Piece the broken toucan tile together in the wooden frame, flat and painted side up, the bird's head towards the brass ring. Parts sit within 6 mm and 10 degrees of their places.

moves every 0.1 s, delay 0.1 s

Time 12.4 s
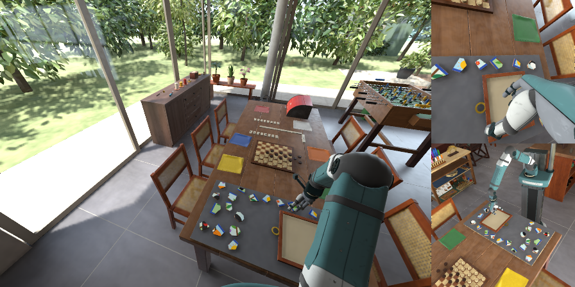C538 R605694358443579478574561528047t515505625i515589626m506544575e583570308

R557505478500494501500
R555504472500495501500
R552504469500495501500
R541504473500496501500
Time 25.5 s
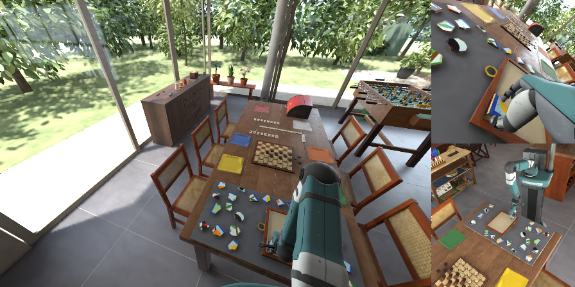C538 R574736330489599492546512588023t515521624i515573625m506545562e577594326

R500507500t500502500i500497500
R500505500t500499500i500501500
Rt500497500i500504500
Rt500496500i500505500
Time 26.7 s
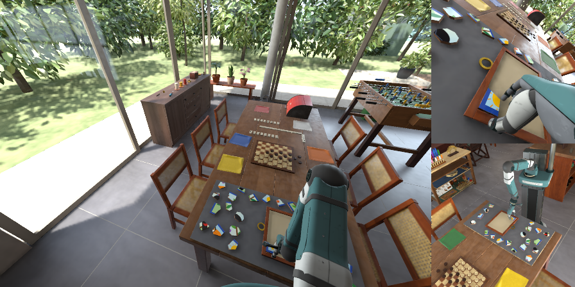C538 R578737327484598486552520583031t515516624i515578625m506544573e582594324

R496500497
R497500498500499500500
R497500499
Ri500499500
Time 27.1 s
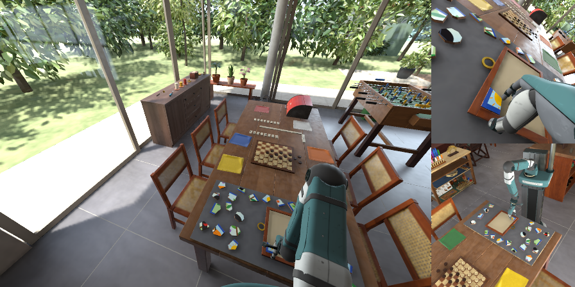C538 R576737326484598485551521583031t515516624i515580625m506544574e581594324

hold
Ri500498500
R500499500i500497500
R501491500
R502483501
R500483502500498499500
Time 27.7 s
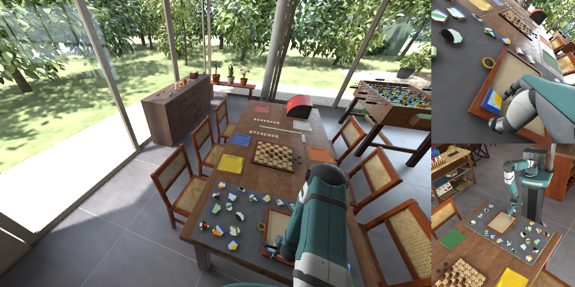C538 R576736326484598485551521583031t515516624i515579626m506544574e581592323

R494488501501495498500
R484494502502488496500i500501500
R474498503502481494500
R464500504503473491500
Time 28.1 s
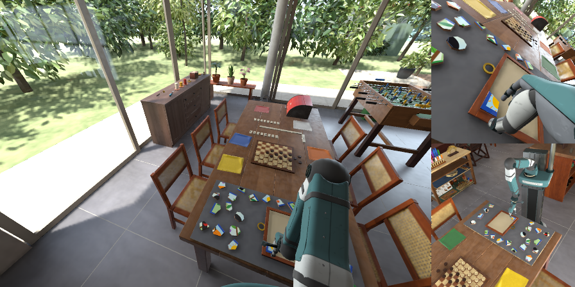C538 R574730326488598486544518588030t515516624i515578626m506544574e577587323

R457500504505468490500
R454500504506466489500
R453500504507466489500
R453500503507466489500
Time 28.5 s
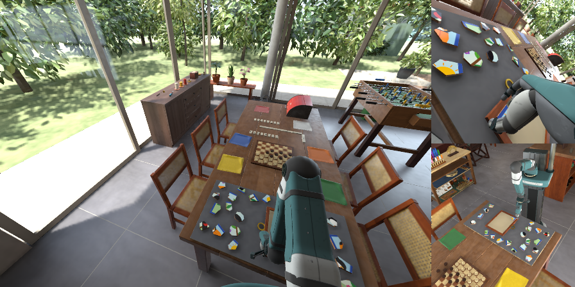C538 R559730328509599491504509600031t515515624i515578625m506544574e561591329

R453501502508467489500
R453501502509467489500
R454501502509468489500
R457501502509470490500
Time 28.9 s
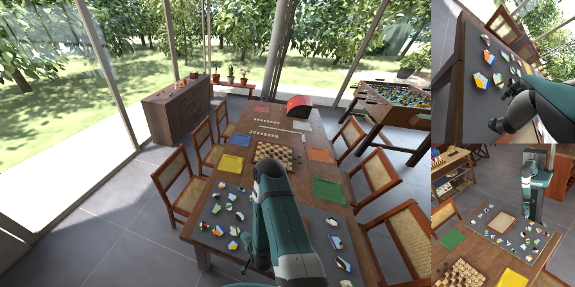C538 R540730330525596511457501590031t515515624i515578625m506544574e540596332

R461502501509474491500
R470504500508480494500
R479507499506486496500
R488505500503493498500
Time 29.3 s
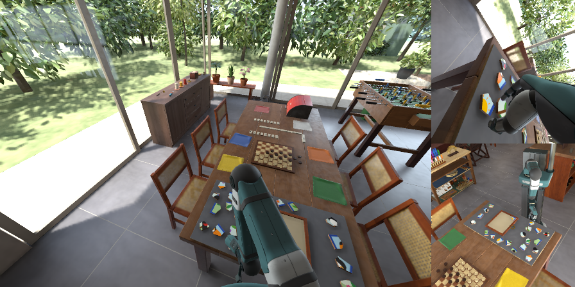C538 R525731331530590533427499568031t515515624i515578625m506544574e523601330

hold
hold
R500500499500500500500
R501502500
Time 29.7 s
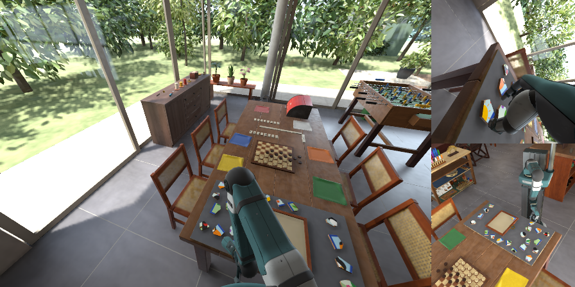C538 R522732332529588538422498563031t515515624i515578625m506544574e520604330

R504509505500502500500
R507517509499504501500
R506518507
R503515502i500499500
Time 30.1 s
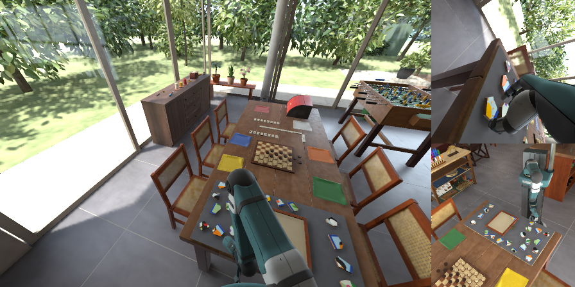C538 R524737334530588536425499566031t515515624i515578625m506544574e522607331

R500511500500500500500t500504500i501495500
R500507500i500495500
R500503500t500504500i500495500
Rt500504500i500495500
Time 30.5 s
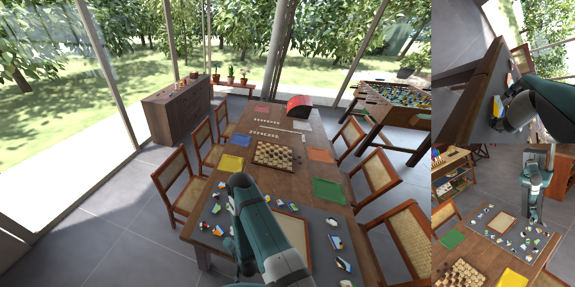C538 R524741334530588536425499566026t515519624i515574626m506544574e522612332

Rt500504500i500494500
Rt500504500i500494500
Rt500501500i500498500
Rt501506499i501495498m500500499
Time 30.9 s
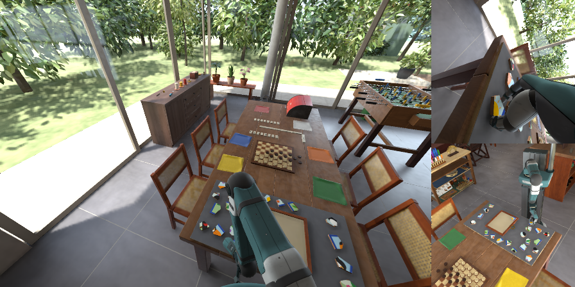C538 R524741334530588536425499566022t515520625i515570626m506544574e522612332

Rt501509498i501491497m500500497
R500500500500501501500i501491498
R501500501496507505500t501510498m500500497
R501499503492513509500m500500497
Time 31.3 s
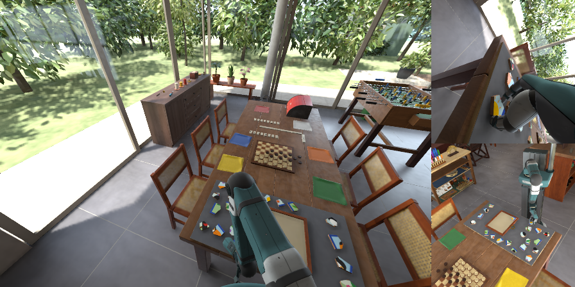C538 R524741334529589535426498567021t515521624i515569625m506544571e522612332

R502499504489520514500m500500497
R502499504487526517500t502509499i501491498m500500497
R503499503488529519500
R503499502491530520500i501490498m500500497
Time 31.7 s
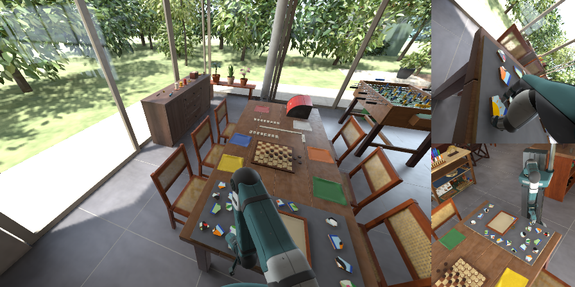C538 R524741335517598511451498587020t514522624i515570625m506544567e526606332

R504500501494530520500
R504500500496530520500m500500497
R504500500498529521500
R504501499500529522500
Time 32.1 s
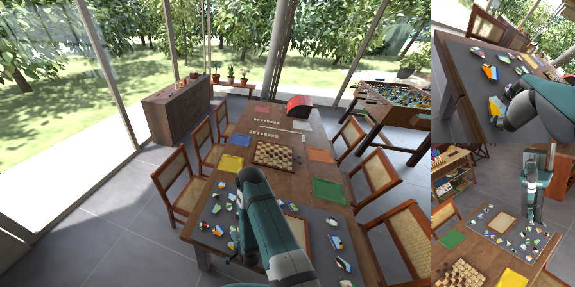C538 R525741334489599501494498600020t515522624i515569625m506544564e530606333

R505502498503528523500t502510498m500501499
R505502497505527523500i501490498
R504502497506522521500
R503502498506516517500t501507499i501492499
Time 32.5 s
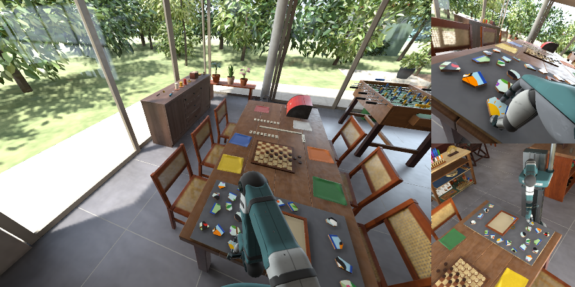C538 R525741334460590515534499594020t515522624i515570625m506545563e533614335

R502501499505509509500t500502500i500497500
R501500500502503503500t499499500i500501500
R500500500t499497500i500503500
Rt499495500i500505500
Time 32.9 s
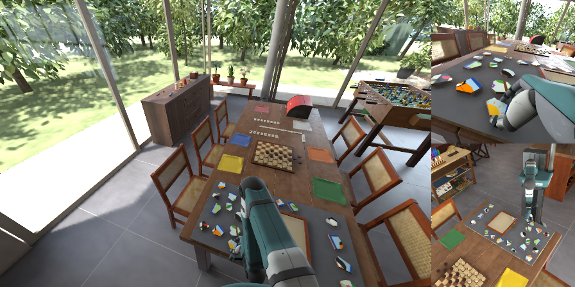C538 R526741334452584525544499590022t515521624i515571626m506545563e534621336

Rt500493500i500507500m500499505
Rt500492500m500499506
Rm500500506
Rt500496500m500500506
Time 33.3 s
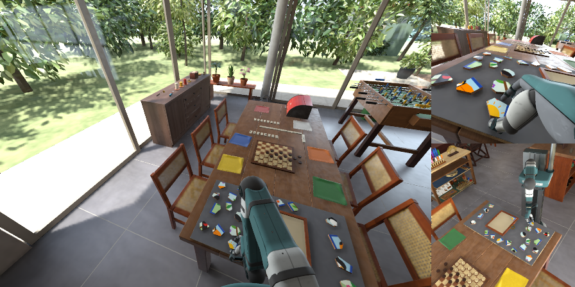C538 R526741334452584525544499590032t515514624i515578626m506544568e534621336

Rm500500505
hold
R500499500i500499500m500500502
R500497500t500493500i500506500
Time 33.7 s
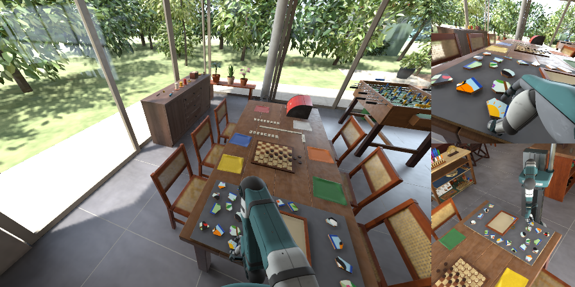C538 R526741334452584525544499590034t515512624i515579626m506544573e534621336

R500489500500499498500t500493500i500509500
R500483500501496496500t500495500
R498487500501490490500
R496494500502483484500
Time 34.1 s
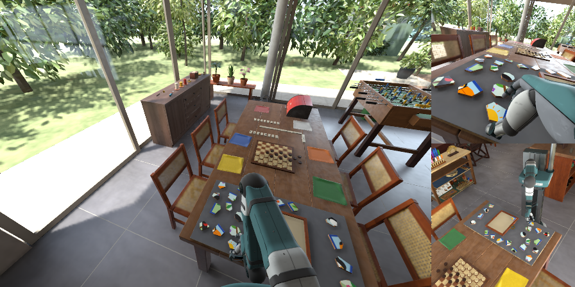C538 R526737334455586523540496591045t515506624i515587626m506544574e534617335

R495498501502477477500
R494499500503472473500
R494499499504470472500
R494498499504469472500
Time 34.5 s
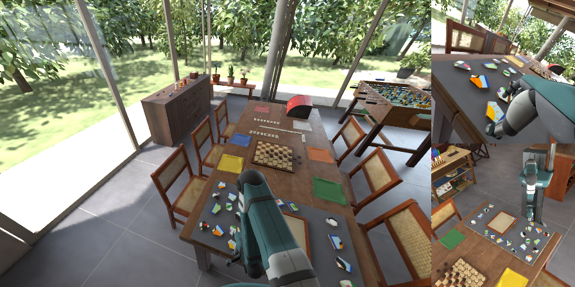C538 R525736334480597516502485599045t515505624i515587626m506544574e531611334

R493497498504468472500
R493494498505468472500
R494493497505469474500
R495494497505472477500
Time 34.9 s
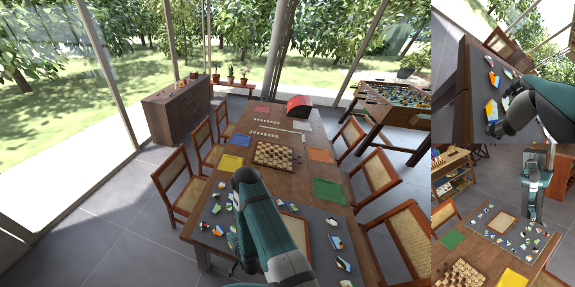C538 R524734333512597521452487587045t515505624i515587626m506544574e526605332

R497496497504478482500
R498497498503484487500
R499498499501492493500
hold
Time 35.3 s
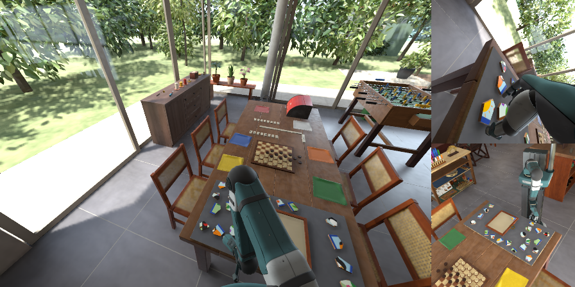C538 R523732333528591532427498568045t515505624i515587626m506544574e522602330

R500500500500500500500
hold
R500502501
R502510504501499499500
R504517507502499498500
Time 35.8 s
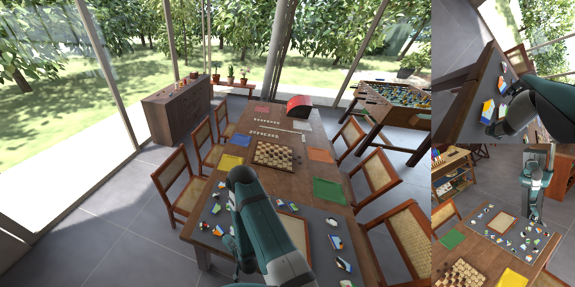C538 R523733333528590532427498568045t515505624i515587626m506544574e522602330

R504518505
R502515502t500504500i500497500
R500511500t500505500m500500499
R500507500t500505500m500499500
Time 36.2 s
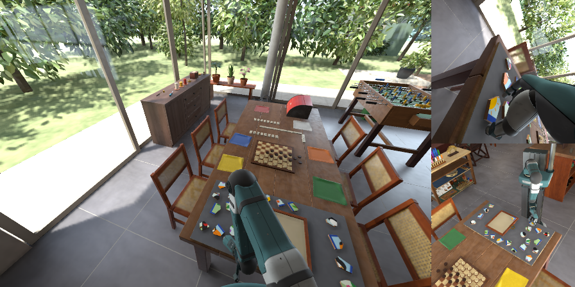C538 R524739335530589534426499568044t515506624i515587626m506544574e523609332

R500504500t500505500i500496500m500500501
R500501500t500504500m500500501
Rt500504500i500496500
Rt500504500i500496500
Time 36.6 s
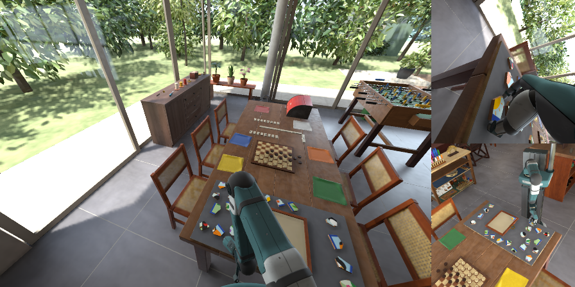C538 R524741335530589534426499568037t515511624i515582626m506543575e522611332

Rt501500500i500499500
Rt501505500i501496500m500500498
Rt501509499i501492499m500500497
R500500500500501501500t501511499i501490499m500500497
R500500501496506505500t501512499i500489499m500500497
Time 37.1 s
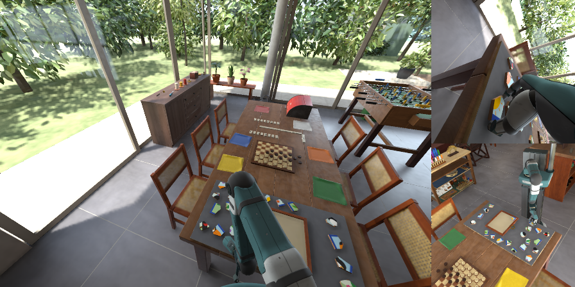C538 R524741335530589534426499567035t515513624i515580626m506544573e522611332

R500499502492513509500m500500497
R500499503488521515500i501489499m500500497
R500499503487527519500m500500497
R500499503489530521500
